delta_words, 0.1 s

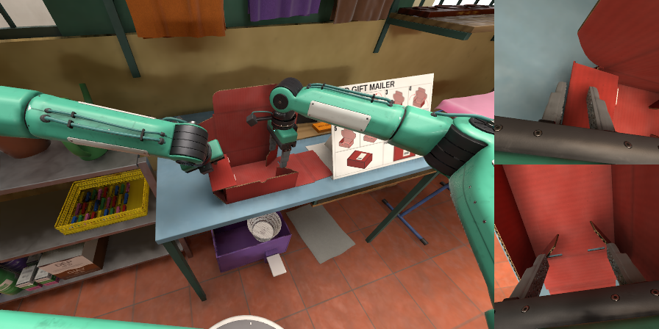R 102 432 490, 0 100 1, -30 -1 95, 77. L -120 427 444, 1 82 58, 93 -22 31, 28. Base. Head 4 44. Camera 514, 0 70 72, 100 0 0

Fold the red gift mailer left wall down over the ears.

R left 1 down 4 near 1 tipaway 0 close 1 L right 1 down 5 away 1 tipnear 1 tipleft 1 open 13 B500500500 E500500
